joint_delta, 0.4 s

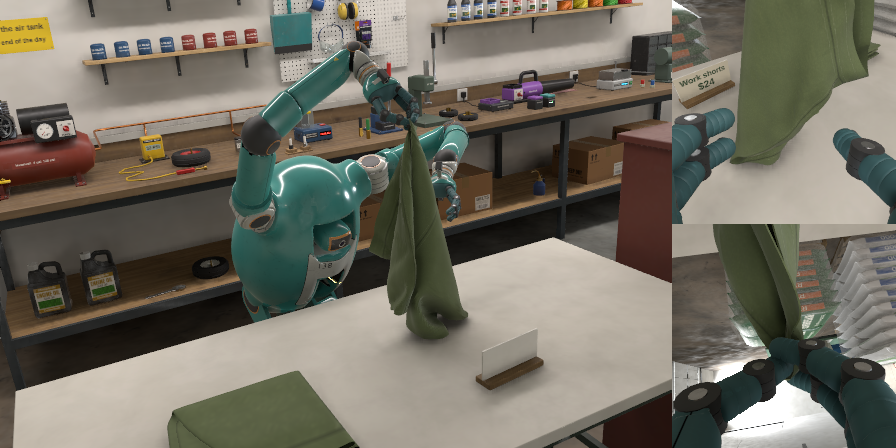R joints 160 54 -74 84 81 -104 -13, 542 -97 528, 79 -13 -60, 25 96 13, 0, tips 0 -2 142, 12 -2 143, -12 8 146. L joints 99 101 -62 139 -77 18 -88, 452 93 242, 44 -81 -38, -88 -48 -1, 69, tips 0 44 145, 12 -42 147, -12 -43 147. Torso joints 388. Base. Camera 1454 -1133 781, -71 62 -33, 68 73 -8

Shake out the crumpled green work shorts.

R501476494465490483565500t500522485i500486492m500476487 L506502502544264509768501t500500500i500500500
